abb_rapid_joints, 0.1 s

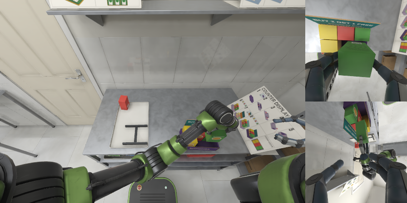R joints 80 28 110 85 -109 -159, 320 -543 1237, 42 76 -50, -90 42 -12, 60, tips 0 -39 145, 12 38 147, -12 38 147. L joints -60 37 89 20 -83 149, 372 -361 1099, 9 -13 -99, -8 -99 12, 66, tips 0 41 145, 12 -42 147, -12 -42 147. Torso joints 677. Base. Head 0 50. Camera 109 -5 1678, 64 0 -77, 0 -100 0
T_ROB_R: MoveAbsJ [80.1,28.5,110.5,84.9,-109.1,-159.1], vmax, fine, tool0;
T_ROB_R: g_MoveTo 59.7;
T_ROB_R: Set_thumb [0.0,-39.0,145.4];
T_ROB_R: Set_index [11.5,37.8,146.7];
T_ROB_R: Set_middle [-11.5,37.7,146.9];
T_ROB_L: MoveAbsJ [-60.2,36.7,89.3,20.4,-82.8,149.2], vmax, fine, tool0;
T_ROB_L: g_MoveTo 65.8;
T_ROB_L: Set_thumb [0.0,40.9,145.0];
T_ROB_L: Set_index [11.5,-42.0,146.6];
T_ROB_L: Set_middle [-11.5,-42.1,146.7];
Set_torso [677.3];
Set_base [0.0,0.0,0.0];
Set_head [0.0,50.4];

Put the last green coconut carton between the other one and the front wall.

T_ROB_R: MoveAbsJ [80.2,28.4,110.7,85.0,-109.1,-159.0], vmax, fine, tool0;
T_ROB_R: g_MoveTo 59.9;
T_ROB_R: Set_thumb [0.0,-38.8,145.2];
T_ROB_R: Set_index [11.5,38.2,146.8];
T_ROB_R: Set_middle [-11.5,38.0,146.9];
T_ROB_L: MoveAbsJ [-61.4,45.4,72.4,19.5,-81.9,152.0], vmax, fine, tool0;
T_ROB_L: g_MoveTo 50.9;
T_ROB_L: Set_thumb [0.0,24.7,143.0];
T_ROB_L: Set_index [11.5,-28.3,145.4];
T_ROB_L: Set_middle [-11.5,-28.5,145.5];
Set_base [-0.1,0.1,0.0];
